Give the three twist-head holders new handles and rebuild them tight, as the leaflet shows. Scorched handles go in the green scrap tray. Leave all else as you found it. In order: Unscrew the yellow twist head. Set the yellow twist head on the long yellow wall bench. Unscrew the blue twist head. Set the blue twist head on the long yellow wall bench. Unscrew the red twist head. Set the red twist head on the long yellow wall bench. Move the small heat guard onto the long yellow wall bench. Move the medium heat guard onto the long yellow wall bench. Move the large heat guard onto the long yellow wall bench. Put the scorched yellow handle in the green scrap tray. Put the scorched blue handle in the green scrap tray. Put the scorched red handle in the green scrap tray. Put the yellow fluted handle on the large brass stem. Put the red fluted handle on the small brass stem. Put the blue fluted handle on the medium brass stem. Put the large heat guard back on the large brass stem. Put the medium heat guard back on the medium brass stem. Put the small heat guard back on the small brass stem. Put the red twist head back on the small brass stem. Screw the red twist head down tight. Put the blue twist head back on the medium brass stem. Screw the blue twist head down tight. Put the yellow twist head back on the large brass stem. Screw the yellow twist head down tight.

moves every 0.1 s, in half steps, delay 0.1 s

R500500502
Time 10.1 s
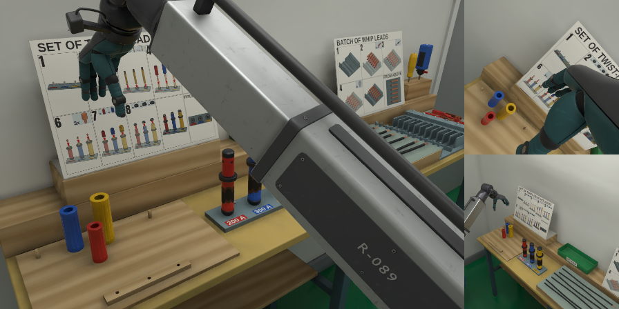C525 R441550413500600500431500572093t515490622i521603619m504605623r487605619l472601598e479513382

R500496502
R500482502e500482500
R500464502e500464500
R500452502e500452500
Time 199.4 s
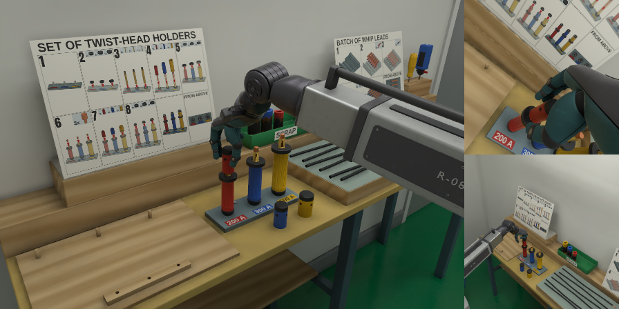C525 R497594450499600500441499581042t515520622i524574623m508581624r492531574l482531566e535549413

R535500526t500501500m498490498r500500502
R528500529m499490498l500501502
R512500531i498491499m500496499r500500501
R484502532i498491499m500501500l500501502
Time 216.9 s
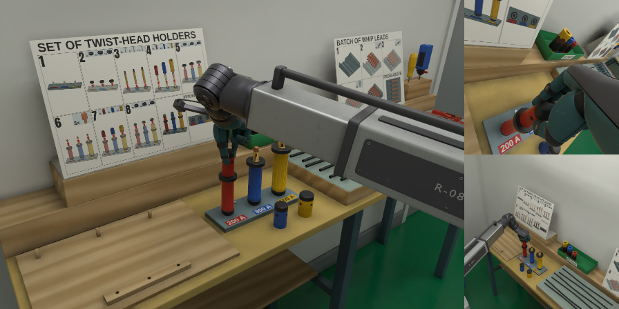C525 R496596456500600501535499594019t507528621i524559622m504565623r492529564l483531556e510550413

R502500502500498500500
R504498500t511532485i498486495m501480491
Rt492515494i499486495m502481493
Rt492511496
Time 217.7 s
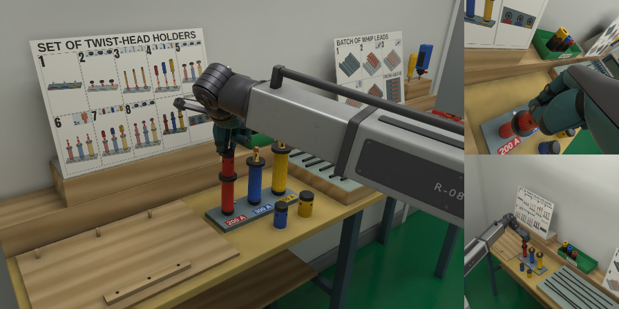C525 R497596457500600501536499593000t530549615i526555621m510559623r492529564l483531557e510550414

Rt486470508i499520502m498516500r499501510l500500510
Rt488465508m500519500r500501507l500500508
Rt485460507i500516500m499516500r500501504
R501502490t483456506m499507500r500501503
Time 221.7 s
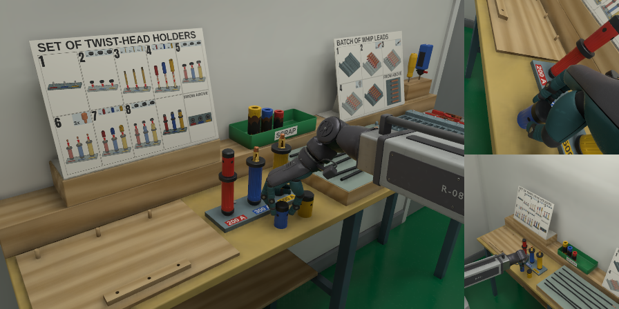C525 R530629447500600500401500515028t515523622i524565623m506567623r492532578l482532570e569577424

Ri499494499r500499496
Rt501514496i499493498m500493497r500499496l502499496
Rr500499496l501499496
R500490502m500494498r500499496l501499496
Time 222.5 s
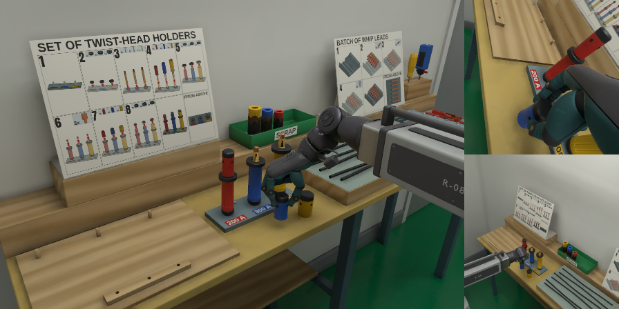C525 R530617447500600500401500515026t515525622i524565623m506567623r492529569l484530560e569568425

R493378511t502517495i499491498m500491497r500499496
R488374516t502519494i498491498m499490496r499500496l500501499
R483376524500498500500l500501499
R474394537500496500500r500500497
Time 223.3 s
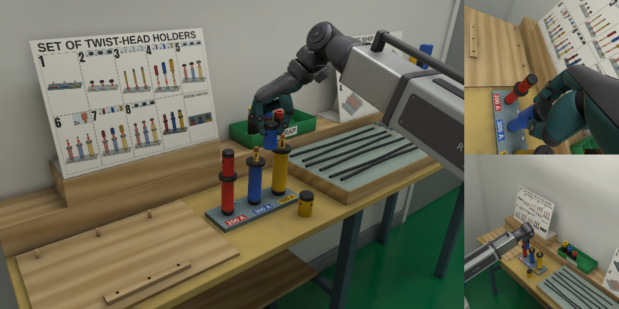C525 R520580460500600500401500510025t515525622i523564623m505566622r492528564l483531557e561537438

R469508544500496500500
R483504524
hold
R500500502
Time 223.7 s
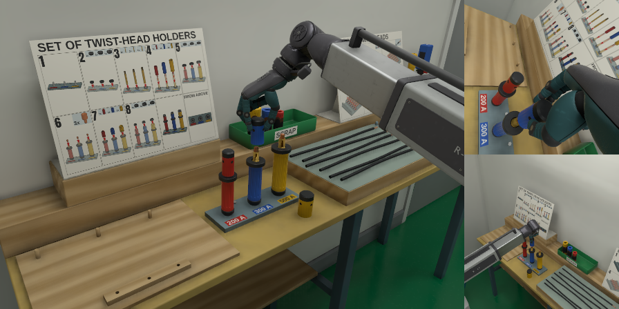C525 R515581468501600500400501508025t515525622i523564623m505566622r492528564l483531557e554537448

hold
R500500502500498502500
R500506498502498504500
R501516496503500506500
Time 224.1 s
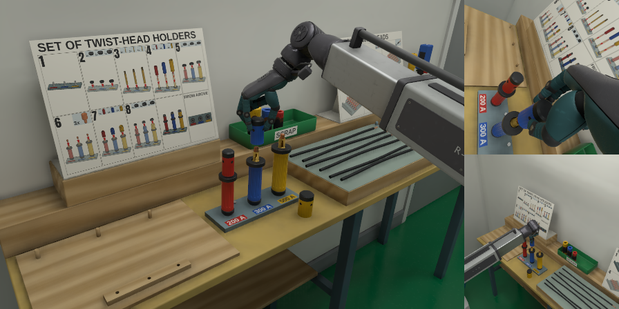C525 R515581468499600500400499507025t515525622i523564623m505566622r492528564l483531557e554537448

R501528496
R500536500
R498538500
R498534502
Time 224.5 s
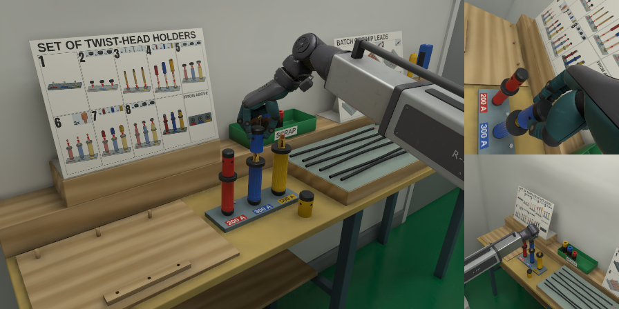C525 R515588467497600501400497507025t515525622i523564623m505566622r492528564l483531557e555544447

R500522502
hold
Rt501518494i499491498
hold
R500502500500504500500
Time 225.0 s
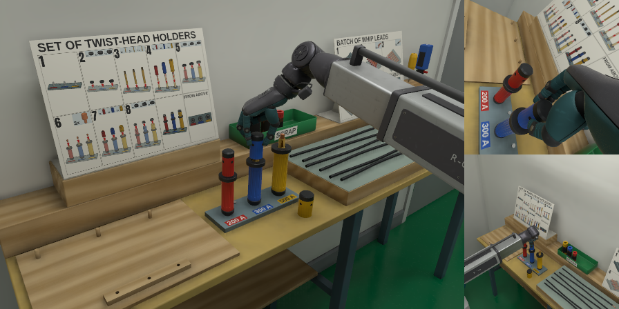C525 R515591467497600501400497507025t515525621i523564623m505566622r492528564l483531557e555546447

R500502500500526500500
R498502502500552500500
R498502502500572500500
R498502502500582500500
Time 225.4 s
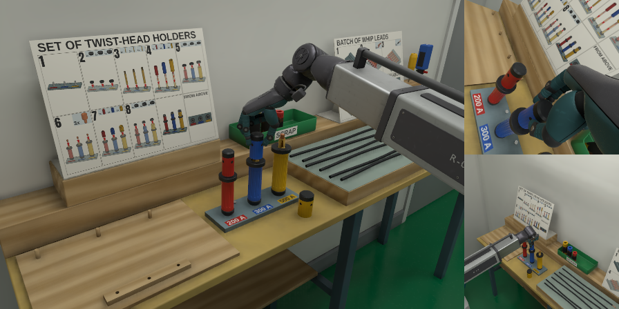C525 R514591467498600502405497532025t514525621i524564623m505566622r492528564l483531557e555546442

R498502502502586500500
R498502502502580500500
R498500502502552500500
hold
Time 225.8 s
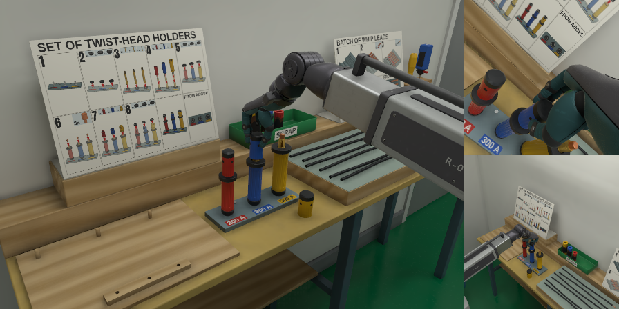C525 R514591467499600503439497579025t513525621i524564623m506567622r492528564l483531557e549547427

hold
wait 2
R500502502500502500500
R500502500
hold
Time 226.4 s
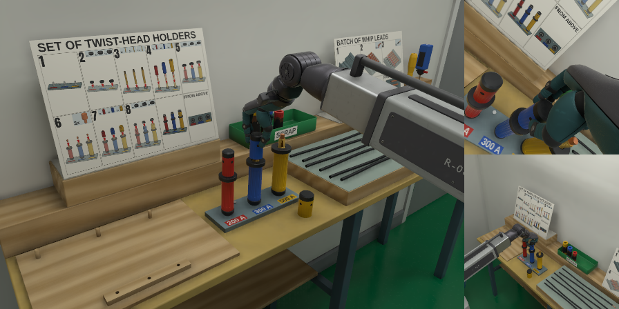C525 R514591468499600503441497581025t513525621i524564623m506567622r492528564l483531557e549547426

hold
R499502504496500499500t503513496i499493498m500492497
R495502511494500497500t501505499i500498499m500497499r500500499
R492500515t499500500i500501500m500501500r500500501
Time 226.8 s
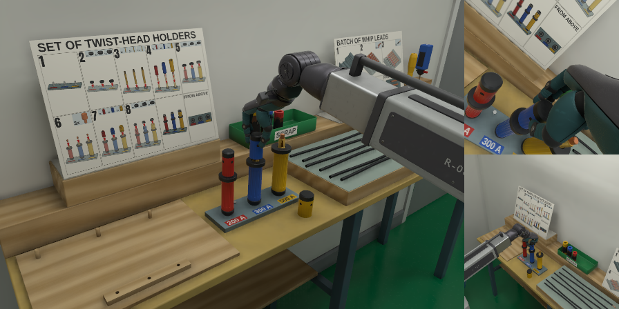C525 R514591468500600501441499581026t513523621i524563622m506566622r492528564l483531557e548546428

R490500515t500501500r499500500
R481500508i500503501m500503501r500500499
R473500497t500505499i500502500m500503500r500500499
R481500474t501506499i500504500m500504500
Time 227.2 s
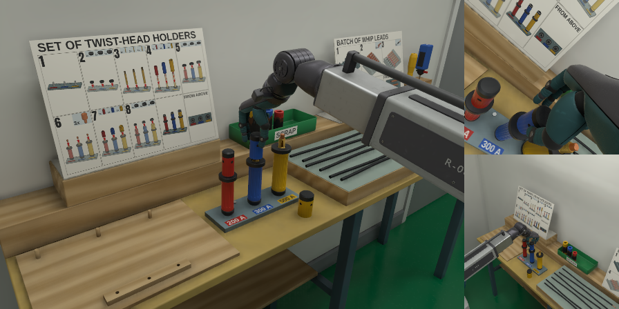C525 R512591469500600500441500581037t512515622i524565623m506568622r492528564l483531557e546546429

R495500458t502504499i500509500m500507500r500500503l500500504
R516500464t502500499i500509500r500499505
R528500484t502498500r499501508l500500509
R533502506i500503500m501502500l500499507
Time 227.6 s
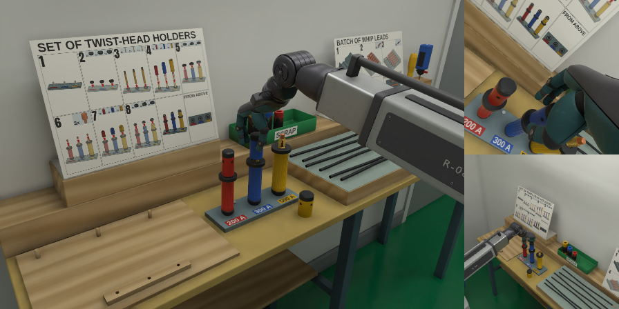C525 R513591462500600501441499581042t514519621i524575623m506578623r492528570l483531562e547546422

R535502522t501500501r499501504l500501507
R538502528m499494499r500501503l500502505
R535502526m498490499r500501503
R528500529i498495500m499491499r500501502
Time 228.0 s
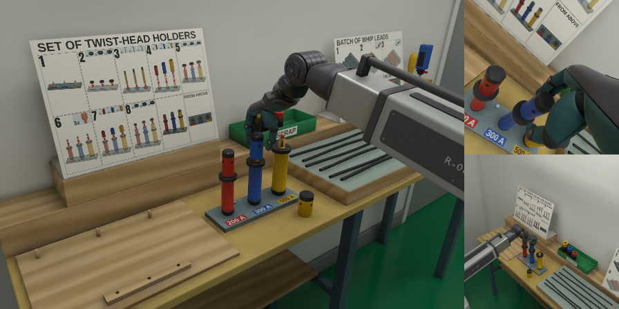C525 R518591466500600501441499581047t515519622i525582623m507580623r492530576l482532568e551546425

R512500533i498491500r500501502l500500502
R486500532i498491500m500501500
R461502527i500498500
R457502509i500501500
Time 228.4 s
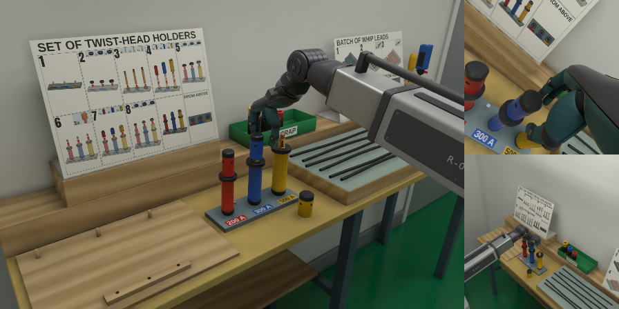C525 R518591472500600500441500581040t515519622i523574623m506574622r492531578l482532570e552546430

R467500490
R467500480
R467500478t507507500
R480500466t508509499
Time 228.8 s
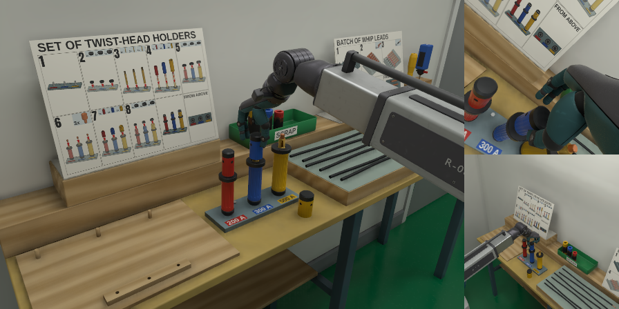C525 R511591470500600500441500581048t511512623i523575623m506575623r492531578l482532570e546546430

R499500456t506510499
R518500464t501503499
R528502484t498499500
R533502506
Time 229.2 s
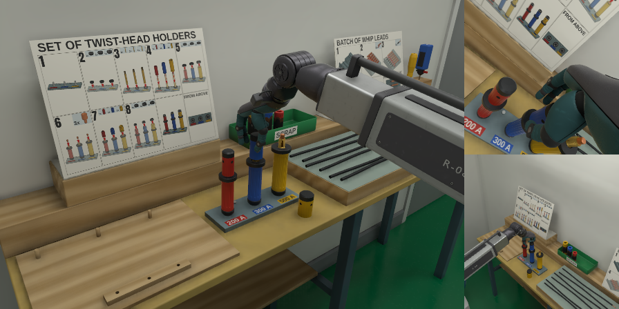C525 R512591462500600501441499581039t517521622i523575623m506576623r492531578l482532570e546546423

R535502520m500498500
R538502528
R536500528t500499500m498490499
R528500529m499490499
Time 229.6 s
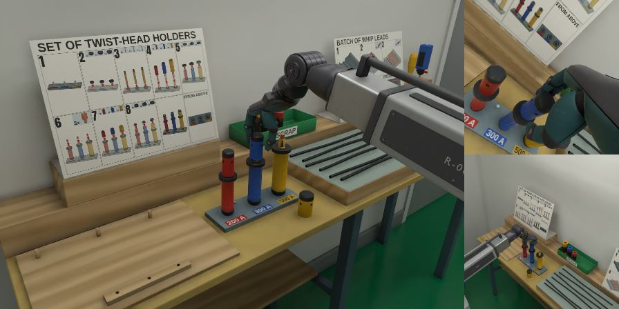C525 R518591466500600501441499581046t515520622i525582623m507581623r492531578l482532570e551546425

R514500531i498492500m500496499
R486502532i499492500m500501500
R461502527i500498500
R457500509i500501500
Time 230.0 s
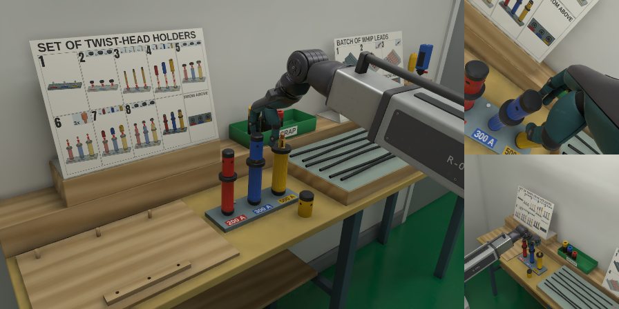C525 R517591472500600500441500581041t515519622i523574623m506575623r492531578l482532570e550546432

R467500490
R467500480
R467500478t506506500
R480500466t508509499
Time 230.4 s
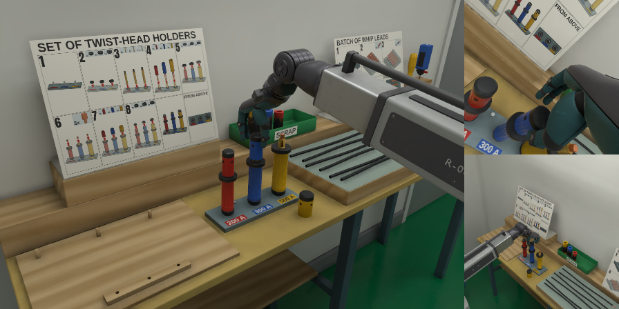C525 R511591469500600500441500581048t511512623i523576623m506575623r492531578l482532570e546546430

R499500456t505510499
R518500464t501503500
R528500484t499499500
R533502506
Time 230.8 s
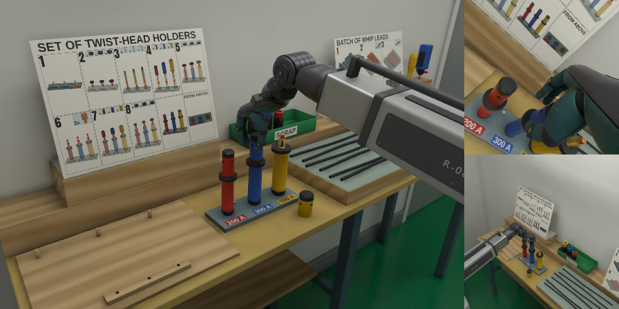C525 R512591462500600501441499581040t517521622i523576623m506576623r492531578l482532570e546546423

R535502520t499498500
R538502528t499499500
R536500528m499490499
R528500531i499495500m499490498
